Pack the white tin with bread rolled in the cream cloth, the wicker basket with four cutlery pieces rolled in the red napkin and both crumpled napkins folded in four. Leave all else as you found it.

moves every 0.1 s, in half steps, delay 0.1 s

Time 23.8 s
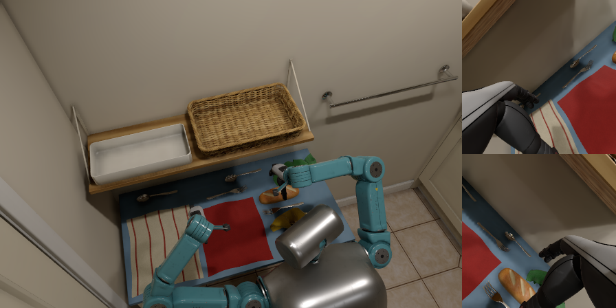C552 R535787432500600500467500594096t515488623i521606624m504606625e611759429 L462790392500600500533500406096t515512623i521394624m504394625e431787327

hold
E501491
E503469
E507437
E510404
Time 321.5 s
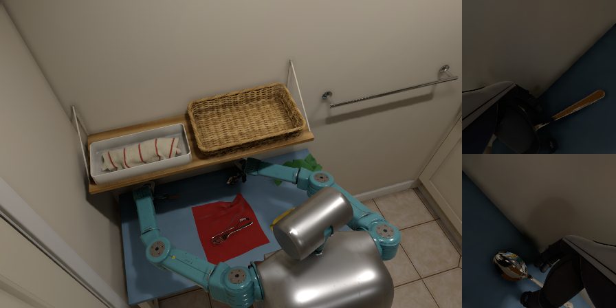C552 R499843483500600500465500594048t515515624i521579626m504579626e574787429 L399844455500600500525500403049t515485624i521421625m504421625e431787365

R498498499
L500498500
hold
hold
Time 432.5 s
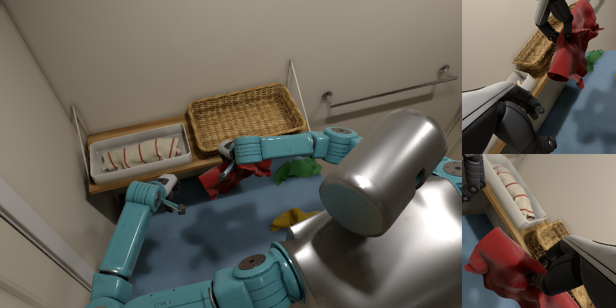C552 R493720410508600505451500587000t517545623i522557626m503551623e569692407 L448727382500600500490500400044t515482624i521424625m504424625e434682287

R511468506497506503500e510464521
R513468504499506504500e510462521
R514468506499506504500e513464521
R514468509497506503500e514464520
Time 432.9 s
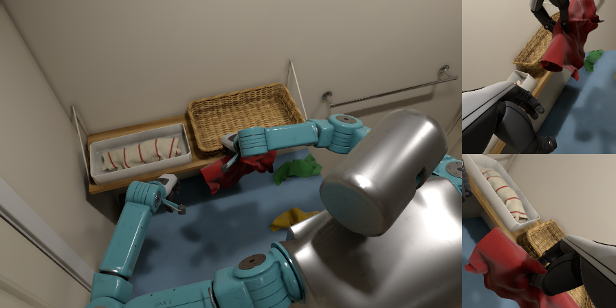C552 R495715411505600503455500589000t517545623i522557626m503551623e571685411 L448727382500600500490500400044t515482624i521424625m504424625e434682287

R515470510497504503500e514462520
R515470513499504504500e518460521
R517468514500506506500e520460520
R518464519501506504500e522454520
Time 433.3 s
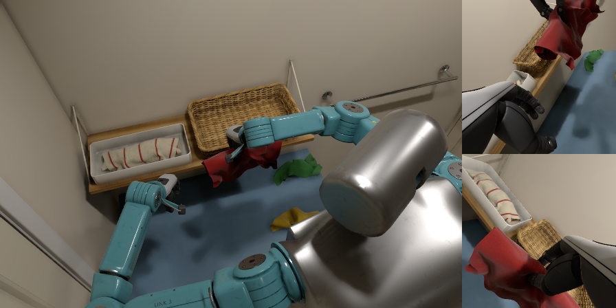C552 R498709413502600502458500591000t517545623i522557626m503551623e575677415 L448727382500600500490500400044t515482624i521424625m504424625e434682287

R520464526503506503500e524456519
R519466531503506503500e525458517
R517468537503506503500e527456516
R515474538503506503500e527458513 Le500500500
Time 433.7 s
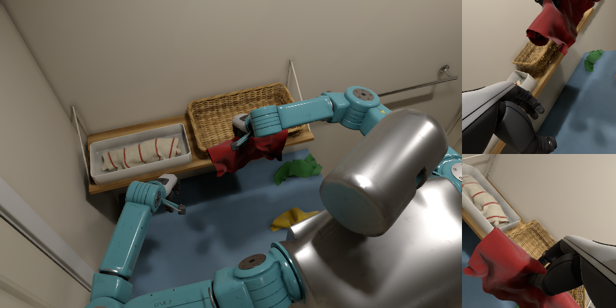C552 R502702419500600503462497592000t517545623i522557626m503551623e580667419 L448727382500600500490500400044t515482624i521424625m504424625e434682287

R514482540503506503500e521470510
R512488544501506501500
R508492551501506501500
R504494558501506501500
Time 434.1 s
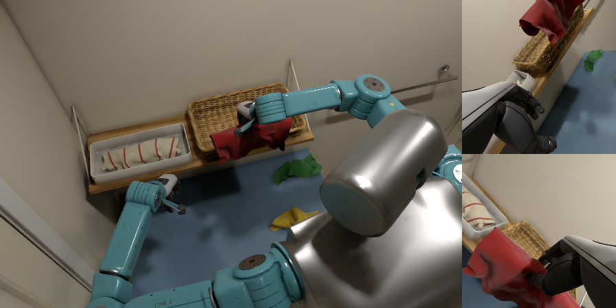C552 R505698428498600505466495594000t517545623i522557626m503551623e584664421 L448727382500600500490500400044t515482624i521424625m504424625e434682287

R501498564503506500500
R498498569503506500500
R496498571501506501500
R495498569501506501500
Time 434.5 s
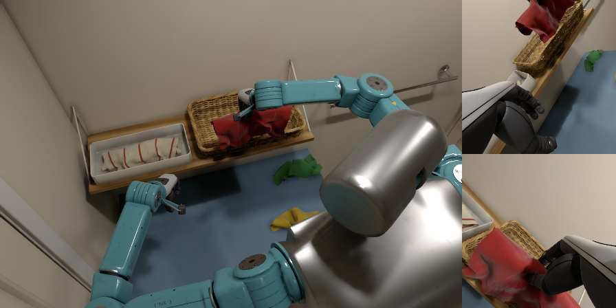C552 R504698443498600506471494595000t517545623i522557626m503551623e585664421 L448727382500600500490500400044t515482624i521424625m504424625e434682287

R492498566
R491498562501504501500
R492500558
R491504554e482496493
